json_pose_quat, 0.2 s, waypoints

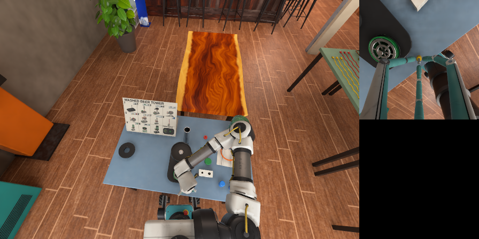R 229 -45 44, 0 0 -100, -98 -18 -1, 22, tips 0 -18 199, 15 8 199, -15 8 199. Base. Camera 106 -6 1119, 53 -1 -85, -2 -100 0
{"arm": {"position": [0.229, -0.045, 0.044], "rotation": [0.003, -0.768, 0.640, -0.001], "gripper": 0.022, "thumb": [0.000, -0.018, 0.199], "index": [0.015, 0.008, 0.199], "middle": [-0.015, 0.008, 0.199]}, "base": [0.000, 0.000, 0.000]}

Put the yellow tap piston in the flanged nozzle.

{"arm": {"position": [0.229, -0.045, 0.036], "gripper": 0.012, "thumb": [0.000, -0.012, 0.198], "index": [0.008, 0.004, 0.197], "middle": [-0.008, 0.004, 0.197]}, "base": [0.000, -0.001, 0.000]}
